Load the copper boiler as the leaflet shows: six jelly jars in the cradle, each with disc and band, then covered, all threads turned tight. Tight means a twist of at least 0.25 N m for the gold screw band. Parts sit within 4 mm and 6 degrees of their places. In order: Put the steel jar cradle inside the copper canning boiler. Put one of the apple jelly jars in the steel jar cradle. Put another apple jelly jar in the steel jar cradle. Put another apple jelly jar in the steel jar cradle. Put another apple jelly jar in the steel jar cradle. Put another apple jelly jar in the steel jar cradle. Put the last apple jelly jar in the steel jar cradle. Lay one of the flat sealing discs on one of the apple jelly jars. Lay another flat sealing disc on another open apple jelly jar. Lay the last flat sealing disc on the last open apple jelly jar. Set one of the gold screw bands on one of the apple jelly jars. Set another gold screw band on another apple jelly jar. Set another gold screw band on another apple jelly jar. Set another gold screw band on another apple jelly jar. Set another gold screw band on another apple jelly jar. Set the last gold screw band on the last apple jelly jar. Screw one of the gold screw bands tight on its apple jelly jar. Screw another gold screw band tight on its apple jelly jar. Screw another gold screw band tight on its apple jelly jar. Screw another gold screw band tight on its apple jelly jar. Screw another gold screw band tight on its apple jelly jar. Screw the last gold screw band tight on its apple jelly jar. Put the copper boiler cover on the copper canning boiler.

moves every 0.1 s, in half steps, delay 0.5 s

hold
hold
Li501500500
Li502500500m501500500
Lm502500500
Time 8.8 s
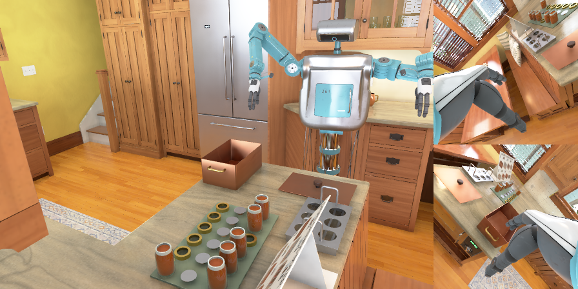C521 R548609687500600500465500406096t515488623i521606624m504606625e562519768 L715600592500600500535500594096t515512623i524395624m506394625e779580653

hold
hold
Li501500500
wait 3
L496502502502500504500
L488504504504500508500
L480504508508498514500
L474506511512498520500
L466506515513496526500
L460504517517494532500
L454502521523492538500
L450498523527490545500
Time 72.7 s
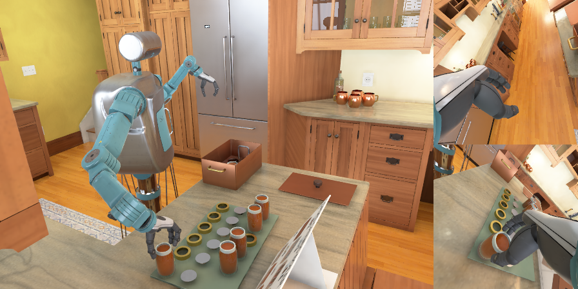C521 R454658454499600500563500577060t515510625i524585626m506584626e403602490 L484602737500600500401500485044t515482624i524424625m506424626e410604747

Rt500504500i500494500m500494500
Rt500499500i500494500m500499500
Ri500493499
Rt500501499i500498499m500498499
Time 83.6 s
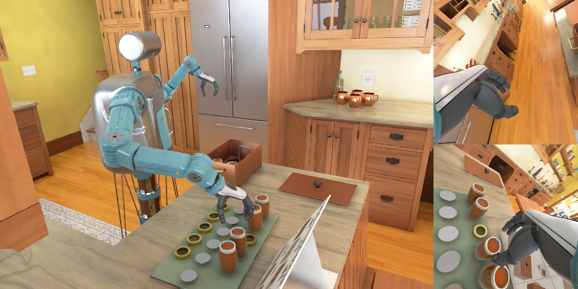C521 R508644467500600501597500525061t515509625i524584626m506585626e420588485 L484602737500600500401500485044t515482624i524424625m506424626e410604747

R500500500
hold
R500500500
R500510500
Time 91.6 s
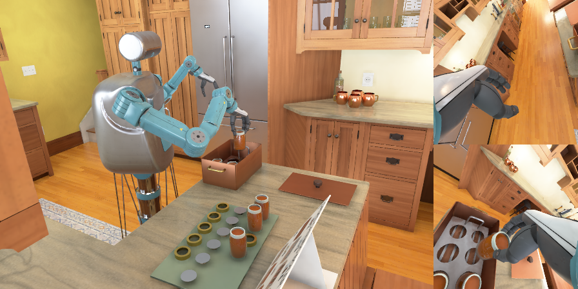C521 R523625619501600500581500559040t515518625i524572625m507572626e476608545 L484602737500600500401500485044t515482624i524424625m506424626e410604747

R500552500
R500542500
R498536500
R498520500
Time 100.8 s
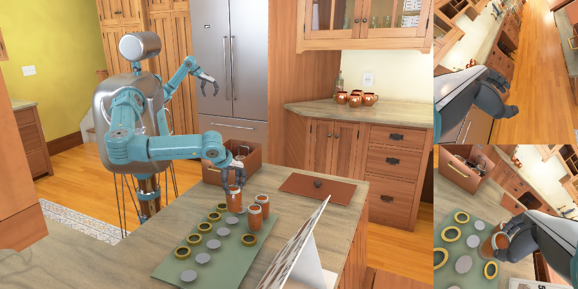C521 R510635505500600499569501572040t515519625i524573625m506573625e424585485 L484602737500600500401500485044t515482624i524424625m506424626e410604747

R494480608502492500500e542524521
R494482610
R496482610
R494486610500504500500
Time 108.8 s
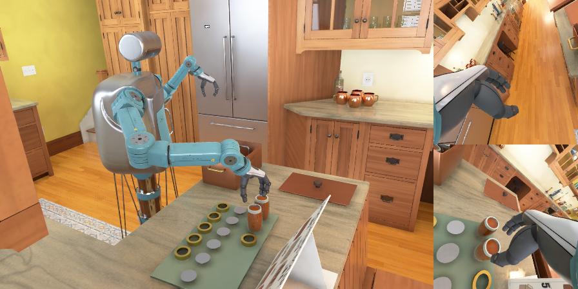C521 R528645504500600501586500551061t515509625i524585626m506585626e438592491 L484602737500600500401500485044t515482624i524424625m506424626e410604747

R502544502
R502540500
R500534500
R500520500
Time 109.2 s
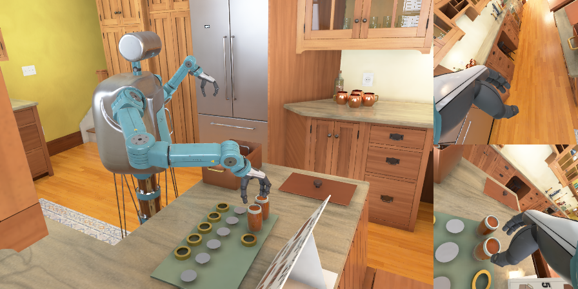C521 R528647504501600500586500551061t515509625i524585626m506585626e438592491 L484602737500600500401500485044t515482624i524424625m506424626e410604747

hold
hold
Rt500503500i500498500m500497500
Rt500505500i500495500m500495500
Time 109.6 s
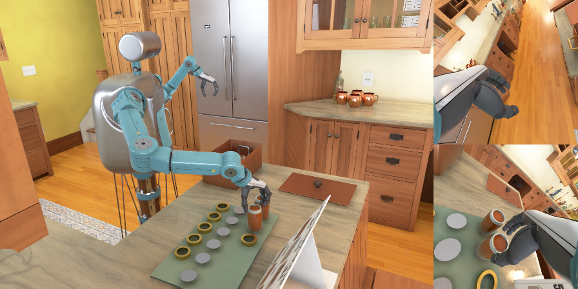C521 R529656504501600500586500551061t515509625i524585626m506585626e439596493 L484602737500600500401500485044t515482624i524424625m506424626e410604747

Rm500495500
Rt500504500i500495500m500494500
Rt500504500i500495500m500494500
Rt500504500i500495500m500494500
Rt500504500i500495500m500494500
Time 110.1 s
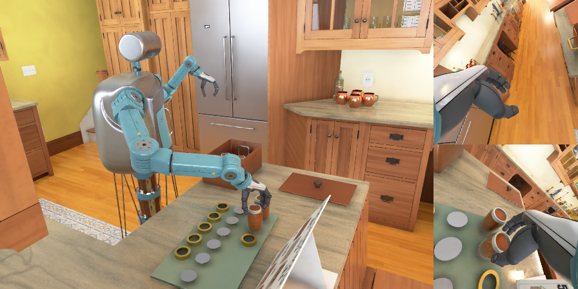C521 R529658504501600500586500551059t515510625i524584626m506583626e439597493 L484602737500600500401500485044t515482624i524424625m506424626e410604747

Rt500499500i500494500m500497500
Rt500500499i500499500m500498499
Rt501513498i500495499m500493498
Rt502527494i499490497m500488496
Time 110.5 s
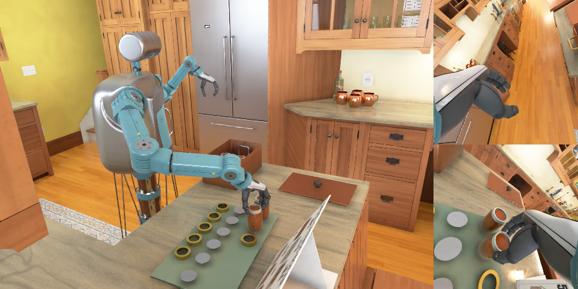C521 R529658504501600500586500551046t515515625i524577626m506576626e439597493 L484602737500600500401500485044t515482624i524424625m506424626e410604747

Rt503535490i498484496m499483494
hold
Rt503534490i498483496m499482494
hold
Rt501527493i499486497m500486495
Rt501524495i499488498m500488496
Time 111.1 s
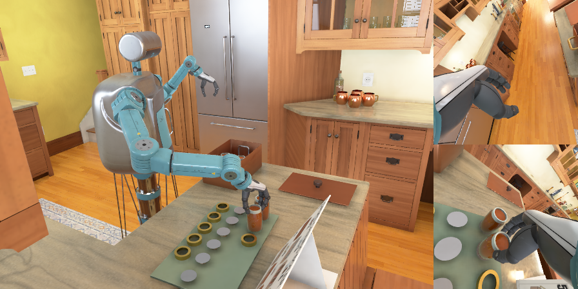C521 R529658504501600500586500551040t516518624i524573625m507573625e439597493 L484602737500600500401500485044t515482624i524424625m506424626e410604747

hold
R500486500
R500464500
R502432502t501527493i498488497m500487496
R500406506t502530492i498486497m500485495
R500394516t502533490i498484496m500484494
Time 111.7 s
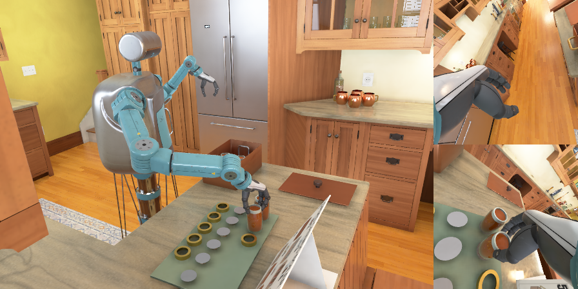C521 R529658504501600500586500551040t516518624i524573625m506572625e439597493 L484602737500600500401500485044t515482624i524424625m506424626e410604747

R499396530500498500500t503535490m500483494
R501404548
R503416566i498483496e516476500
R502434584500498502500
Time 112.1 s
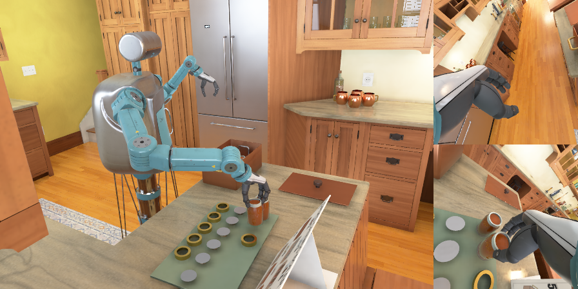C521 R529648504501600500586500551040t515518624i524573625m506572625e438595492 L485602737500600500401500485044t515482624i524424625m506424626e410604747

R502452596
R502472604502498500500
R502486606
R502496608502498500500
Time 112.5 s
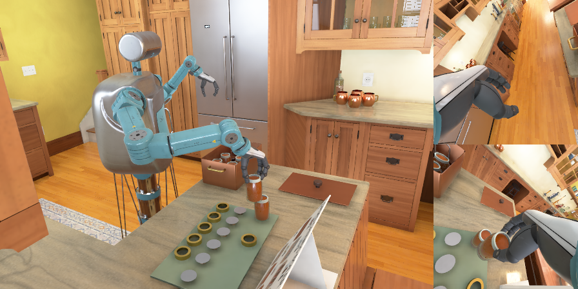C521 R529628511501600499585500552039t515518625i524573625m506572625e438588490 L484602737500600500401500485044t515482624i524424625m506424626e410604747

R502500610500496500500
R502504610
R502504610502498500500
R502502610502498500500
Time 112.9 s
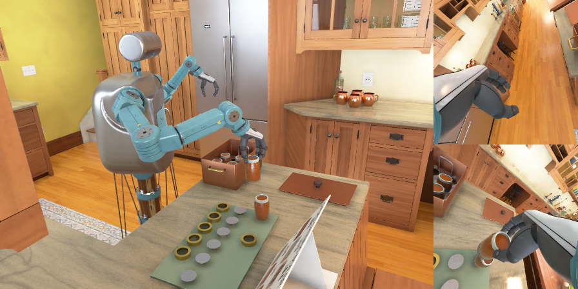C521 R529619532500600499585500553039t515518625i525573626m506572625e444587492 L484602737500600500401500485044t515482624i524424625m506424626e410604747

R502502608
R502502608500498500500e553508557
R502504610500496500500e551506561
R502502610
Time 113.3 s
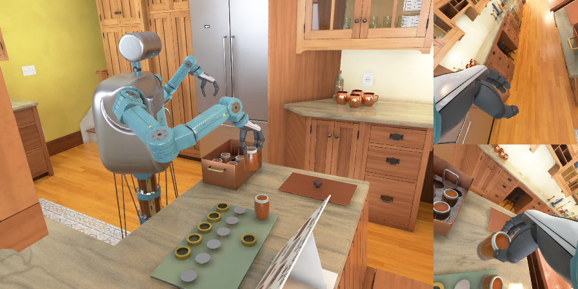C521 R530620555500600499584500554039t515518625i525573626m506572625e453591499 L485602737500600500401500485044t515482624i524424625m506424626e410604747

R502502608
R502502608502498498500
R502502608
R502502608500498500500
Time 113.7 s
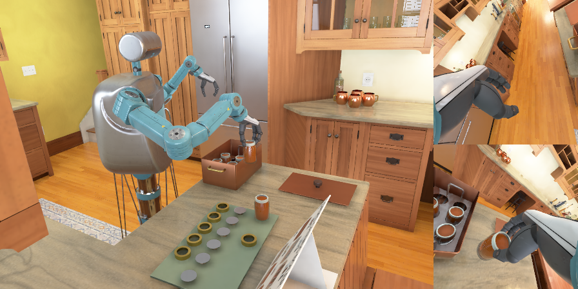C521 R531621580500600500583500556039t515518625i525573626m506572625e467595513 L484602737500600500401500485044t515482624i524424625m506424626e410604747

R502502608500498500500
R502502606
R500502604500498498500
R500502588
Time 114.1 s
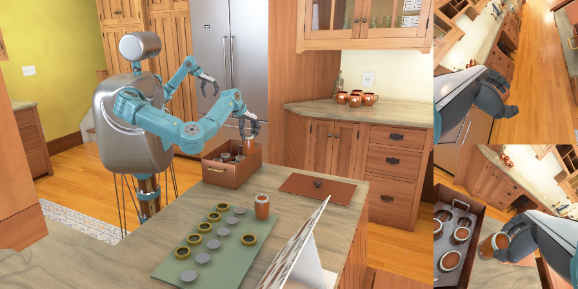C521 R532622600500600500582500557039t515518625i525573626m506572625e475596525 L485602737500600500401500485044t515482624i524424625m506424626e410604747

R501500568502498500500
R501498540502498500500
R500498516
hold
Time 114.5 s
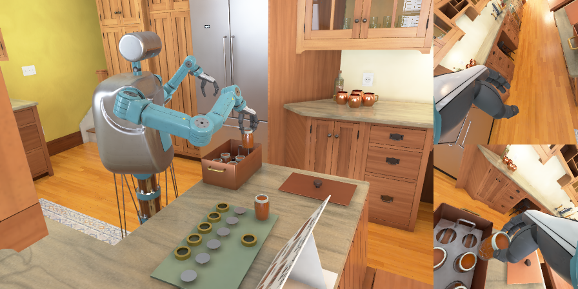C521 R532623623500600500582500558039t515518625i525573626m506572625e481596544 L485602737500600500401500485044t515482624i524424625m506424626e410604747

hold
hold
R500522500t504534489i497483495e498504496
R500548500
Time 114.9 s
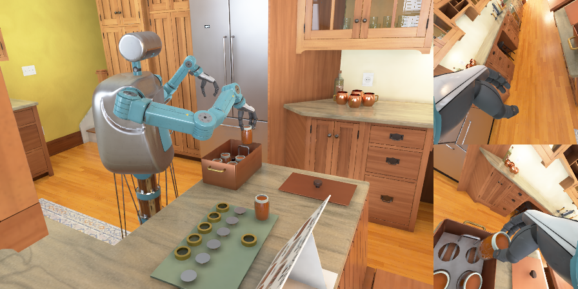C521 R533623636500600500581500559039t515518625i525573626m506572625e483595557 L484602737500600500401500485044t515482624i524424625m506424626e410604747

R502574498
R502586498
R500590498
R500580500
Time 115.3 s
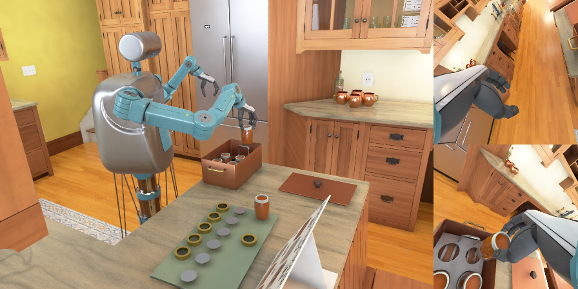C521 R533624636500600500581500559039t515518625i525573626m506572625e483595557 L484602737500600500401500485044t515482624i524424625m506424626e410604747

R500566500
R498552500
R498542500
R500536500
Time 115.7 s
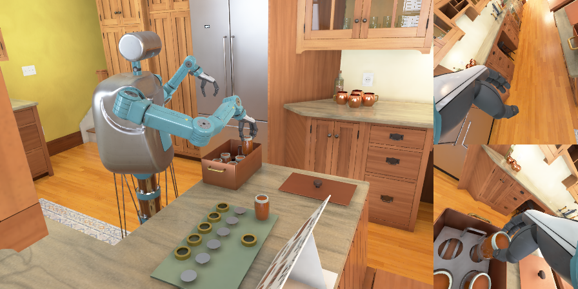C521 R533640635500600500581500559039t516518624i524573625m506572625e481601557 L485602737500600500401500485044t515482624i524424625m506424626e410604747

R500520500
hold
hold
hold
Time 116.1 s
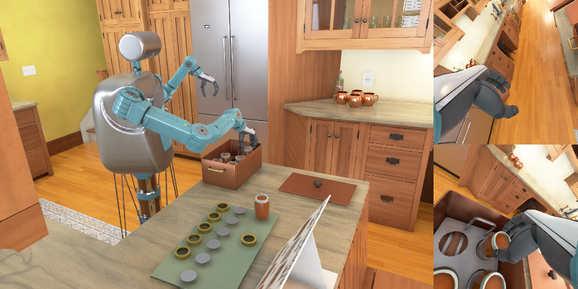C521 R533655635500600500581500559039t516518624i524573625m506572625e477609557 L484602737500600500401500485044t515482624i524424625m506424626e410604747

R500502500t500518496i499491498m500491497
Rt500499500i500499500m500499500
Ri500501500m500501500
Rt500499500i500502500m500502500
Rt500499500i500502500m500502500
Rt500498500i500503500m500503500
R500500500t500493500i500508500m500508500
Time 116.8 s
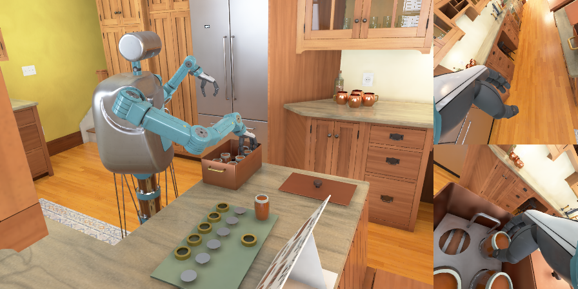C521 R533657635500600500581500559040t516518624i524573625m506572625e476610558 L484602737500600500401500485044t515482624i524424625m506424626e410604747

Rt499495500i500507500
Rt499497500i500504500
Rt499500500
R500486500
R500462498t500501500m501500500e512480492
R500440484t500498500i500502500m501502500
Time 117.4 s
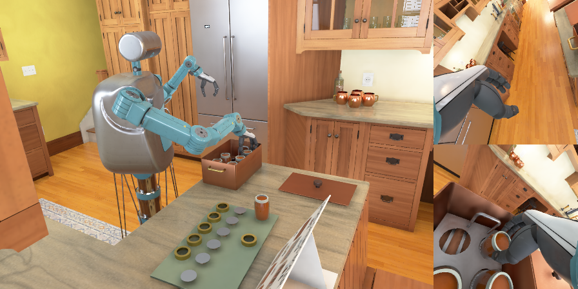C521 R533657635500600500581500559050t516513624i524579625m506578626e476610558 L484602737500600500401500485044t515482624i524424625m506424626e410604747

R503428458t500498500
R503436430
R504458408
R504476396
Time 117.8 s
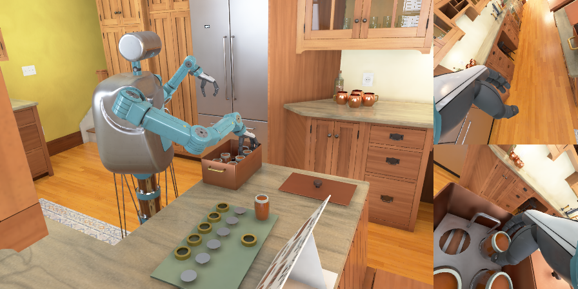C521 R533656635500600500581500559057t515510624i524583625m506583626e476610558 L484602737500600500401500485044t515482624i524424625m506424626e410604747

R506482392
R506484390e476484414
R504486390e472482415
R504488390e468484421
